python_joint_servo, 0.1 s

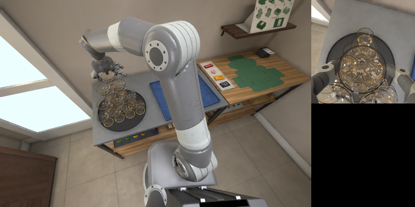R joints -25 28 23 86 -37 58 103, 582 434 342, 30 16 -94, 45 -90 0, 83, tips 0 -56 176, 30 107 171, 0 51 178, -30 106 172. Torso joints 863. Camera 10 153 859, 55 -3 -84, -5 -100 0
arm.servo_j([-0.443, 0.490, 0.395, 1.501, -0.643, 1.021, 1.797])
arm.gripper.move(0.083)
arm.move_thumb(0.000, -0.056, 0.176)
arm.move_index(0.030, 0.107, 0.171)
arm.move_middle(0.000, 0.051, 0.178)
arm.move_ring(-0.030, 0.106, 0.172)
torso.move(0.863)

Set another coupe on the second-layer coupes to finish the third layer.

arm.servo_j([-0.444, 0.488, 0.392, 1.536, -0.638, 0.982, 1.821])
arm.gripper.move(0.069)
arm.move_thumb(0.000, -0.050, 0.175)
arm.move_index(0.030, 0.106, 0.171)
arm.move_middle(0.000, 0.044, 0.177)
arm.move_ring(-0.030, 0.110, 0.168)
